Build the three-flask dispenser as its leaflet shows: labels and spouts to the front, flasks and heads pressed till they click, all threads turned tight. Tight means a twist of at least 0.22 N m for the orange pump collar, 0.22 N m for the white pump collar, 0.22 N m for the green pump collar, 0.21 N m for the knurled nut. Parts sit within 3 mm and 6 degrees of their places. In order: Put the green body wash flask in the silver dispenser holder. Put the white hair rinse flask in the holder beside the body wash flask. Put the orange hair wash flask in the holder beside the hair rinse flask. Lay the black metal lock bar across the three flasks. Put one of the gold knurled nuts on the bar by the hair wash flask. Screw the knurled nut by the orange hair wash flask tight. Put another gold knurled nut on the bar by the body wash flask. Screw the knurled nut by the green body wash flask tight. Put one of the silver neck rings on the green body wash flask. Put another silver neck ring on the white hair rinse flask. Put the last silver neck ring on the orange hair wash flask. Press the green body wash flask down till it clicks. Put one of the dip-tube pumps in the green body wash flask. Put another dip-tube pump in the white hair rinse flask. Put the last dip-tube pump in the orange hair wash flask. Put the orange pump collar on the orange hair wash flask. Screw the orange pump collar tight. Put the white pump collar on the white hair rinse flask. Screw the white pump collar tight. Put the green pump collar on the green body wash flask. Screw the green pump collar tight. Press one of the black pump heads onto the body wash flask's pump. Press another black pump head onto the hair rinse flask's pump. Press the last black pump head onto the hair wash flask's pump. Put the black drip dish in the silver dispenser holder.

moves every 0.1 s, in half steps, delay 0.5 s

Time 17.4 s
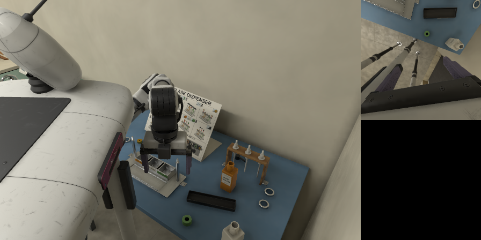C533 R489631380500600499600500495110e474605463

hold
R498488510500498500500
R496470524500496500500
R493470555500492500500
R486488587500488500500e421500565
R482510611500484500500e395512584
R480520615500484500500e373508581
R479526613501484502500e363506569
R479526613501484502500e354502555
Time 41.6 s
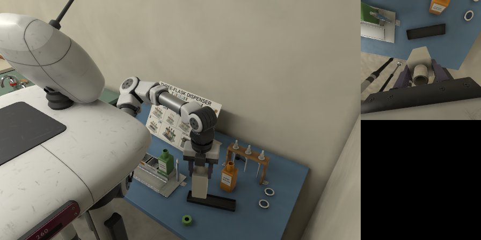C533 R514658403501600500599499486052e450610466

R433482594501454502500e382484441
R431482595500454500500e401500446
R431484595500454500500e411492439
R431486595501452502500e422478434
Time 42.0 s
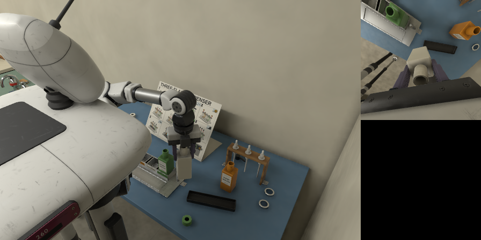C533 R501655419501600500599499515052e422615465

R432496592501454502500e436484441
R437514585502456499500
R456552564502466499500
R476586535501478502500
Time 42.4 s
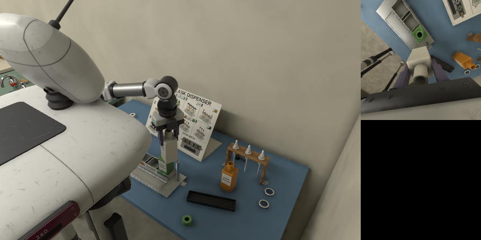C533 R485651440500600500587500550052e399614454

R492608512
R497612503
R500592500
R501566497
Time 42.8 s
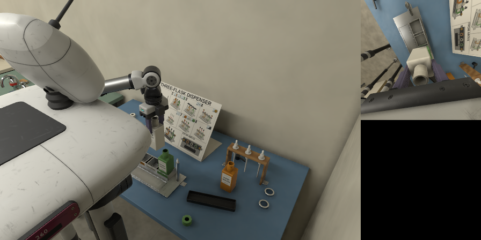C533 R471650459500600499566500575052e385613443

R501534497
hold
hold
hold
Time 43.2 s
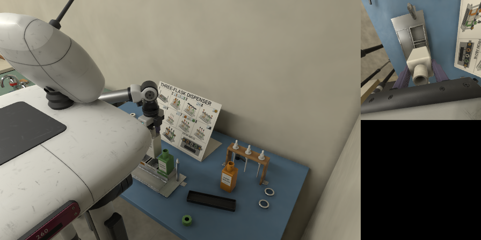C533 R468667464499600500558501581052e381622443

R500508504501500497500
R499516507
R499522507501500497500
R499524503
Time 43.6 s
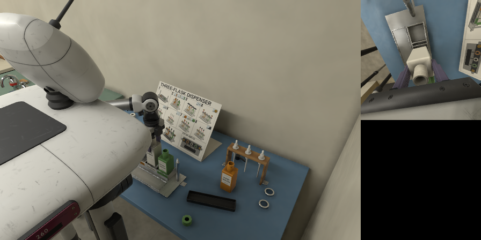C533 R467679464500600500559500581052e380626443

R500526500
R500524500
R500524500
R500524500
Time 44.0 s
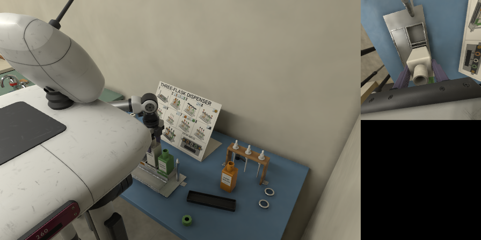C533 R467681464501600500559499581052e380628443

R500524500
R500524500
R500524500
R500528500
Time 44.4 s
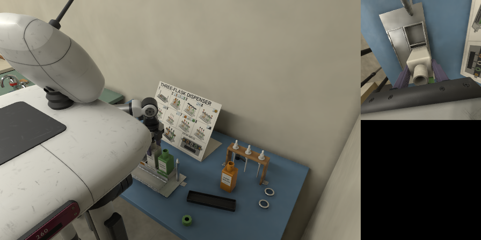C533 R467686465501600501559499581052e379630443

R500528500
R500528500
hold
hold
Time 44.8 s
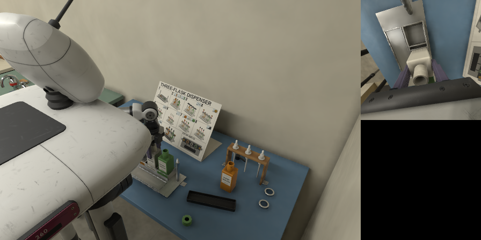C533 R467690465501600501559499581052e379632444

R500522500
R500516500
R500508500
R500504500500500500510
R500502500500500500507
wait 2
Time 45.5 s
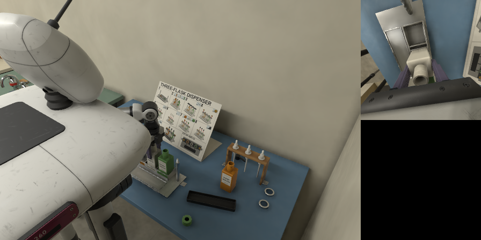C533 R467690465501600501559499581052e379632444

hold
hold
hold
hold
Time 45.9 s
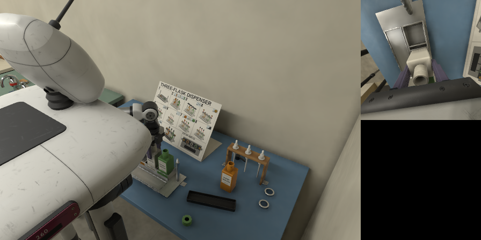C533 R467690465501600501559499581056e379632444

R500476500
R502448499
R512420497
R529410491
R557422481
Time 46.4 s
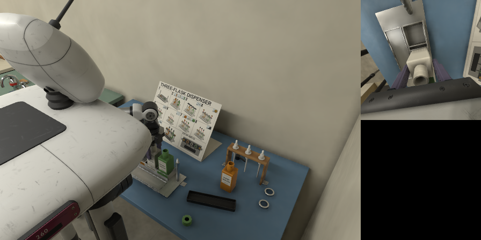C533 R467691465501600501559499581059e379632444

R582446472500500500516
R598472465
R604490462500502500500
R605500461
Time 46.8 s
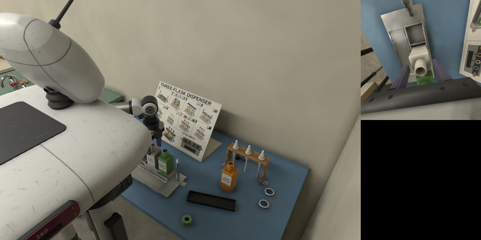C533 R468681464501600501559499581059e380628443

R606504463
R606506463
R606506463
R605506461500502500500
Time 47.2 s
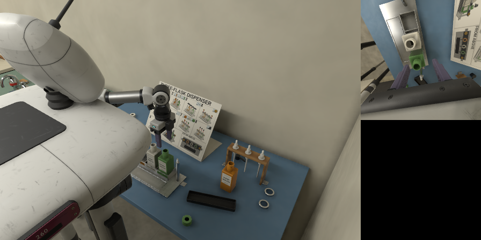C533 R483669460501600501559499581059e393618452

R606506463
R606506463e621522520
R606506463e618532515
R605510461
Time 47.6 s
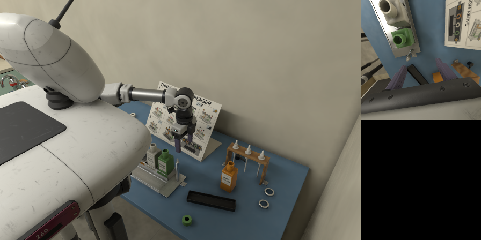C533 R505669452500600500559499581075e415613462

R600512464500502500500
R579518471
R553524481
R525518493
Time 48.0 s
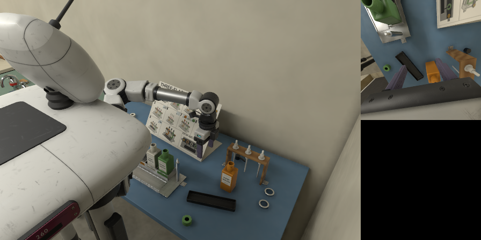C533 R526670445500600500560500580075e440613467

hold
hold
hold
hold
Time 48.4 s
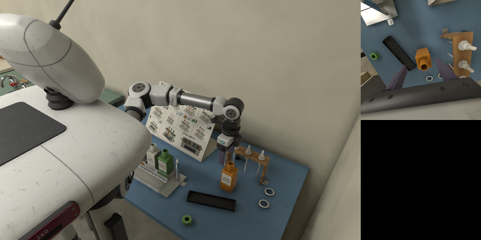C533 R546673437499600500561501579075e462616467

R501516497
R502530495
R502542495
R501542497
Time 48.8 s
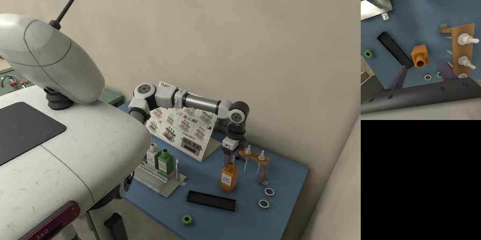C533 R550675437500600500561500580075e465617466

R500544500
R500544500
R500542500
R500536500
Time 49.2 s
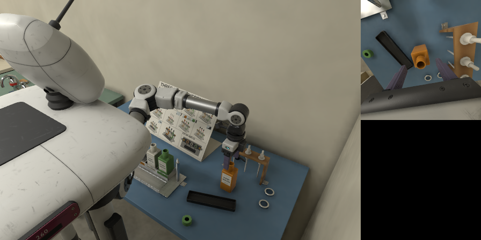C533 R550678436500600500561500580075e465618466

R500520500
R500508500
hold
hold
